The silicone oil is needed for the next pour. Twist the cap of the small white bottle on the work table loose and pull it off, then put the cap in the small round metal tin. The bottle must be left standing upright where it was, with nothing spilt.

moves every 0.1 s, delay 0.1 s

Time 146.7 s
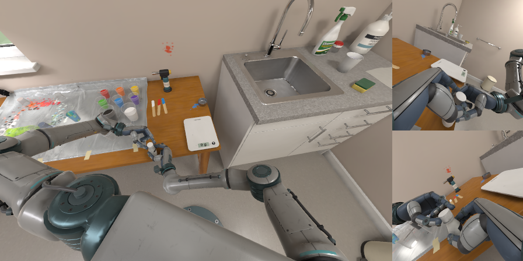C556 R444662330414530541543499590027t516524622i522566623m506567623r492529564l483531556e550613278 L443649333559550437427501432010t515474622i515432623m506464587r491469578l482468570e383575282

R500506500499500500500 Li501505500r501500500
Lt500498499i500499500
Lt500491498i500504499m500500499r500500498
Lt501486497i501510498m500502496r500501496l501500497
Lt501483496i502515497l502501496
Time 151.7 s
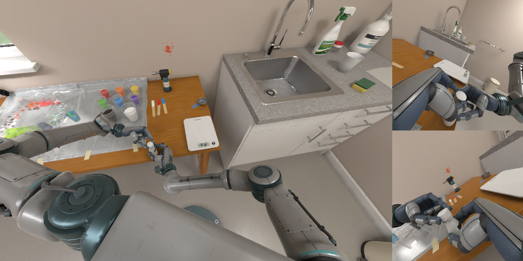C556 R445662330414530541543499590028t516526622i524568623m508569623r492528564l483531556e550613278 L442649333566549443434501425003t516470621i516436623m507468570r492471564l483469556e382574277

L498502498500480500500
Rt504540479i496473491r500501499 L498502498500479500500e493496467
L498502499500478500500
Rt506539480m497475488 L498502499500480500500
L499502500500487500500
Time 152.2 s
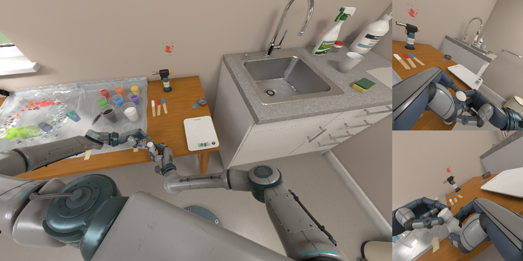C556 R444662330414530541542499591027t514528621i527569623m508571624r492529564l483531556e551613278 L442649333581549469464500407003t513470621i517436623m507468570r492471564l483469556e379573260

hold
Rt507538481m499473487
hold
L499503502500497500500
L499503501500492500500
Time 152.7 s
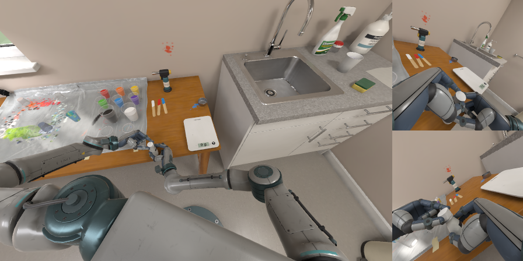C556 R445662330414531540542499591027t515528621i527568623m510571624r492529564l483531556e551613278 L442649332583549474470500405003t513470621i517435623m507468570r492471564l483469556e379573257

R500503499 L499502500500485500500
L499502499500481500500t509461479
L499502499500479500500
Rt507538481i493472491 L499502499500479500500
L500501499501481500500e512517459
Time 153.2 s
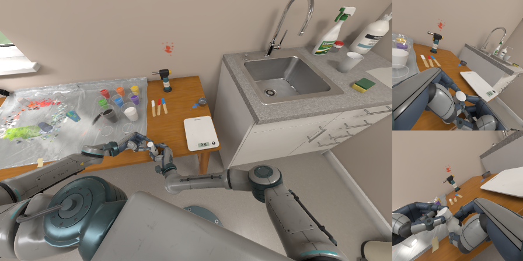C556 R445662330414531540542499591027t516528621i528569623m511571624r492529564l483531556e551613278 L442650332587549498497500400003t514470621i517436623m507468570r492471564l483469556e381579239

L500501500501488500500
L500501501500495500500
hold
hold
L500500500500500500500
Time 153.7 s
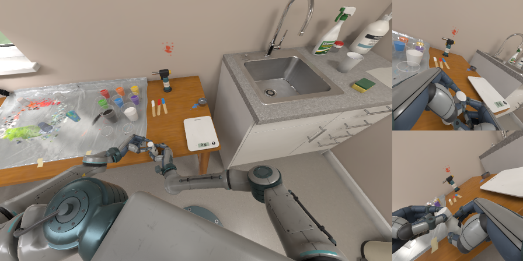C556 R445663330414531541543499590027t518527621i529568623m511570623r492529564l483531556e551613277 L442650332587549510512500401004t515471621i516436622m507468570r492471564l483469556e383582232

Rt505539479i491472490m495475488
hold
hold
Rt505541479i499473491m494477490 Lt506465483i506535485l500500501
Lt502484495i502516496r500500499l500500501
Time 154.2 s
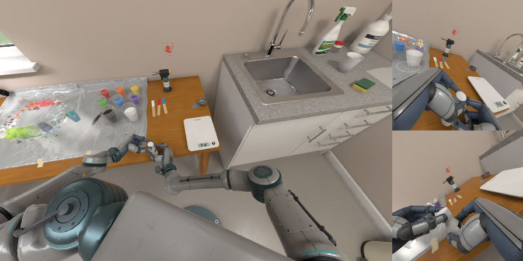C556 R445662330414530541543499590028t518525621i521568623m510568622r492529564l483531556e551613277 L442650332587549510512500401004t516471621i516436622m507468570r492471564l483469556e383582232

Lt500501500i500499500r500500501l501500500
Lt500502500i500497500r500500501l501500500
Lt500504499i500495500r500500499
Lt500514499i500485500m500499506r500500503l500501504
Lt499515500r499499506l500500508
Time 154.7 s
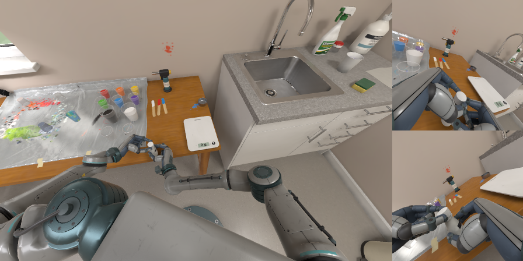C556 R445663330414531541543499590027t518525622i524567623m508568622r492529564l483531556e551613277 L442650332587549510512500401010t516475621i516432623m507468570r492471565l483470557e383582232

Lt499509500i499492500m499498511l500500507
Rt503541479 Lt499506501i499494500m499497511l500498509
L498497501500504502500t500508501i500490500r500498505
L495492502500510506500t500503501i500495500m500499503e495487511
L496487502501518513500t500513500i500487498m500499503r500499503l500498504e493479517
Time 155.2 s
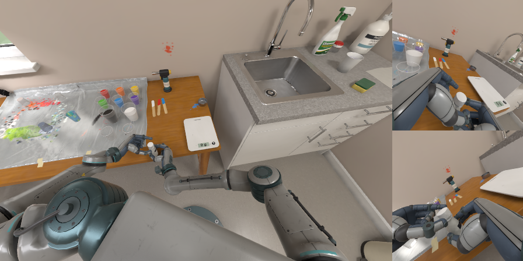C556 R445663330414531541543499590027t518525622i524567623m508568622r492529564l483531556e550613278 L441649332586551506507500400037t515492622i515414623m506464585r492469575l482469567e382579235

L499483502502524522500t500518500i500484496r500500502l500499502e493469522
L503481502505529529500l500499502e494462528
L504482501510534533500
L507486500515537533500
L509490500519537531500
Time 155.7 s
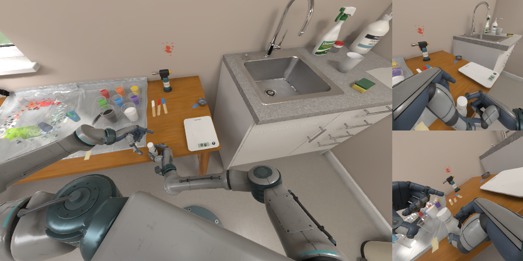C556 R445663330414530541543499590027t517525622i524567623m508568622r492529564l483531556e550613277 L440641331546586479456502410064t515510622i515397619m506464587r492469578l482468570e380562249

L509494500522535527500
Rt503541479i496475492m498478491 L509497498524532523500
L506499499517521514500
L502500500506508505500
hold
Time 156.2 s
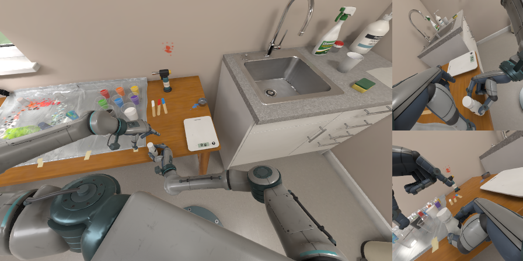C556 R445662330414530541543499590028t517525622i524567623m509568623r492529564l483531556e550613278 L443639332501600500416501445065t515510622i515397619m506464587r492469578l482468570e380558252

hold
hold
L500500500500500500500
Li501500500m500499502
Li504499500m499490516
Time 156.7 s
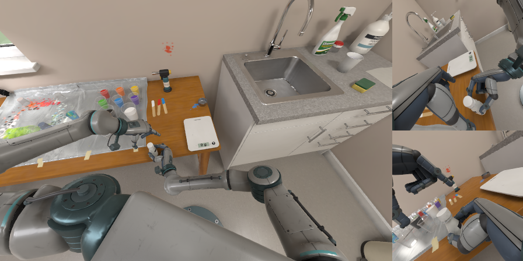C556 R445663330414531541543499590028t517525622i524567623m509568623r492529564l483531556e550613278 L443639332501600500416501446065t515510622i515397619m506464587r492469578l482468570e380558252

Li506499501m498472531
Li506499500m498443532
Li505500500m500448520
Lm503460506
Lm502481500
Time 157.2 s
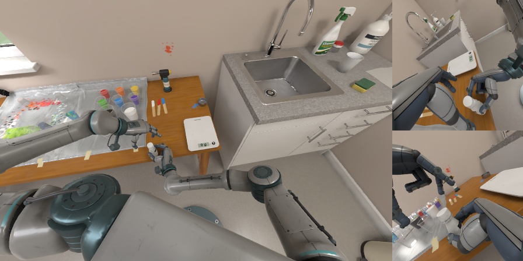C556 R445663330414531541543499590028t517525622i524567623m509568623r492529564l483531556e551613277 L443639332501600500416501446093t515510622i523396619m504408624r492469578l482468570e380558252

Lm501491499
L500500500500501500500t500496499i500503501m500502499
L499500500500513500500t500488500i500511504m500511500
L499501501500528500500t500488500m500512500e497510517
L499501501500540500500t500488500i500507502m500512500
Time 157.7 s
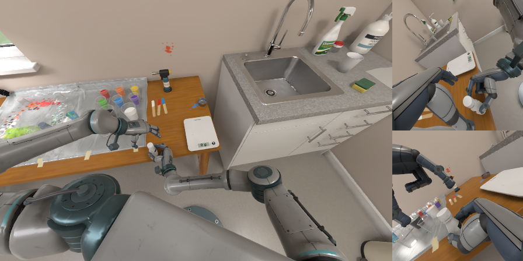C556 R445663330414531541543499590028t517525621i524567623m509568623r492529564l483531556e550613278 L443639332500600500409500458084t515503622i524403621m506403623r492469578l482468570e380561256

L499501501501549500500t500489500i500510502m500511500
L499501501501553500500t500490500i500512501m500512500
L500501501500554500500t500492500i500512501m500510500
L500501501500554501500t500494500i500508500m500505500
L499501501501554501500t500495500i500501500m500503500
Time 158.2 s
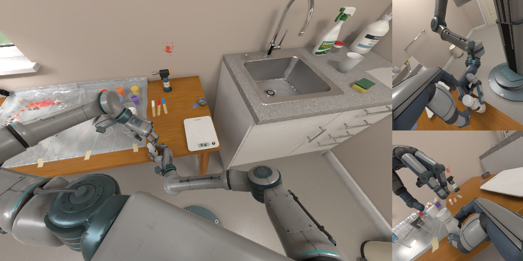C556 R445663330414531541543499590028t517525621i524567623m509568623r492529564l483531556e551614277 L443639332501600500412501547053t515488622i524419623m506420623r492469578l482468570e382570278

Rt502541479 L499501501501554501500t500496500i500501500
L499501501500553501500t500500499
L499501501500553501500t500499500l500500501
L499501501501554501500
L499500501501554501500t500499500
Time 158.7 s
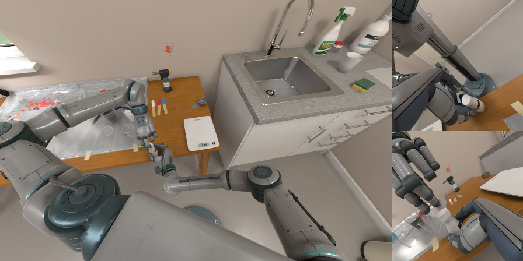C556 R445663330414531541543499590028t516525621i524567623m509568623r492529564l483531556e550613277 L443639332502600500493500600047t515484622i524421623m506422623r492469578l482468570e390577295

L499500501501553502500
L499501501501553501500i500496500
L500501501501554501500t500495499i500499500m500503499l501500500
L500501501501554501500t499500500i500498500m501500500
L500501500500552500500t500499500i500504499m500501500
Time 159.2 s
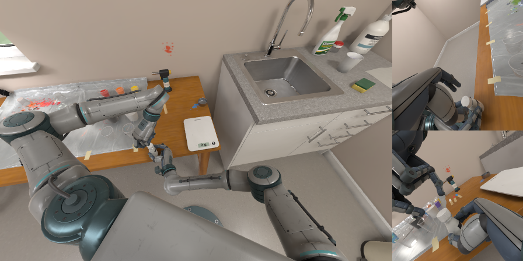C556 R445663330414530541543499590028t516525621i524567623m509568623r492529564l483531556e550614277 L443639332501600500580499560045t515481622i524419623m506423623r492469578l482468570e394575301

L500504501500542500500t500495500i499500500m500504500
L500509502500528500500t500501500i500499500m500501500
L500512502500520500500t501496499i500503500m500503499
L499512502500518500500t502483496i500513499m500509498r500501497l501500498
L499509501501518500500t500501500i500502499m500499500r499500500l500500501
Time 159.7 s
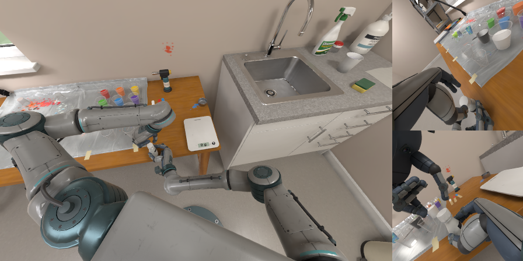C556 R445663330414530541543499590028t516525621i524567623m509569623r492529564l483531556e550613277 L443643332501600500600499502039t515479621i524421623m506426622r492469578l482468570e392575297

L500507501501517500500i501500500m500496501
L500504501500512500500i500496500r500499501
hold
hold
hold
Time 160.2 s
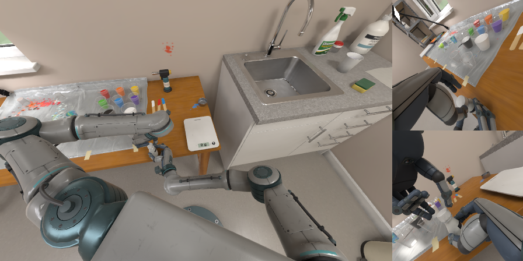C556 R445663330414531541543499590028t516525621i524567623m509569623r492529564l483531556e551613278 L442645333500600500598500480041t515480621i524424623m506424623r492468578l482468571e390576295

hold
L501504498t500498500i500501500m500501500
L502508495t501492499i500503500m500504499r500501498l501500498
L502509496t500498500i500501500m500501500r500501500l501499500
L502508498t501492499i500504500m500504499r500501498l501500499
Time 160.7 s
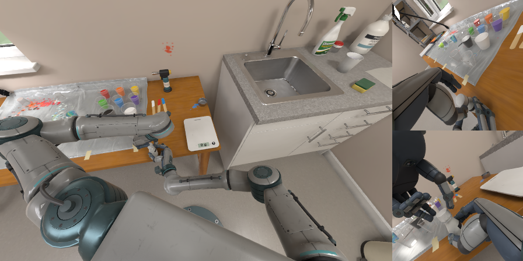C556 R445663330414531541543499590028t516525621i524567623m509569623r492529564l483531556e550613278 L443647331500600500598500481035t515477621i523425623m506426622r492469577l482468570e391576296

L501505499t500500501i500500501m500501500r499500500l500500501
Lt500493499i500503500m500504499r500500498l500500499
Lt499504501i500501500m500500501r500500501l500499501
Lt499498501i500508500m500503501
Lt499498501i500505500m500503501
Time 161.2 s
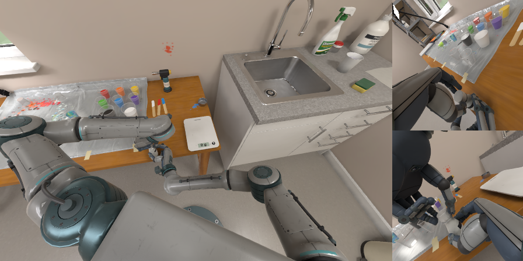C556 R445663330414531541543499590028t516525621i524567623m509569623r492529564l483531556e550613278 L443649331500600500598500481030t515474621i523428623m506429623r492469578l482468570e391576297

Lt500496500i500507500m500505500
Lt500495500i500508499m500506500
Lt500500499i500504500m500505500
Li500501500m500505500
Lt501494498i499504499m500502499r500500499
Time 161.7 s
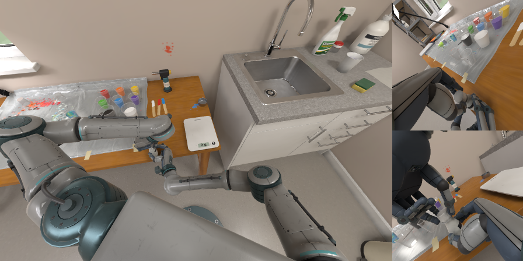C556 R445663330414531541543499590028t516525621i524567623m509569623r492529564l483531556e551613278 L443649331500600500598500481022t515473622i524435623m506435623r492469578l482467570e391576297

Lt502486497i499507499m500504498r500501497l501501498
Lt502484496i499509498m500505497r500501496l502501496
Rt504541479i497476492 Lt501486496r500501496
Lm500506498r500501496l502501496
Lr500501496l501501496
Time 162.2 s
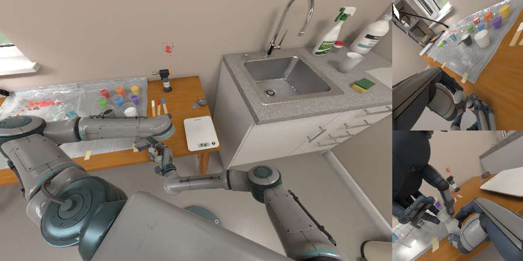C556 R445663330414531541543499590027t516525621i525567623m509569623r492529564l483531556e551613277 L443649331500600500598500481020t515471622i524435623m506435623r492470575l483468566e391576297

Lr500501496l501501496
L500500501500499499500t501486495i498509498r500501496l501501496
L499500501500494500500t501485495i498510498m499507497r500501496l501500496
L499500501500488500500r500501496
L500500501500479500500t502485495r500501496l500500498
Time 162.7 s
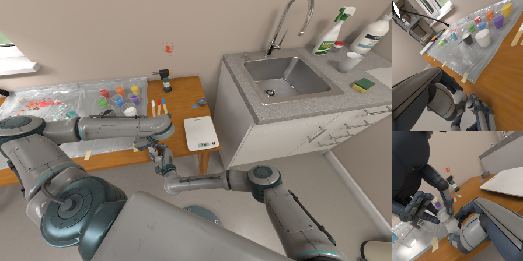C556 R445663330414531541543499590027t516525622i526567623m509569623r492529564l483531556e551614278 L443649331501600500599499487020t514471622i524436623m506436623r492472570l484470560e392576298

L499500500500470500500
L499500500499460500500t504484495i499508498r500500497l500499498e509505510
L499501501499451500500
L500500501499447501500t505483494r500500497
L500500501499446501500t505481493i498509498m500508497r500499498
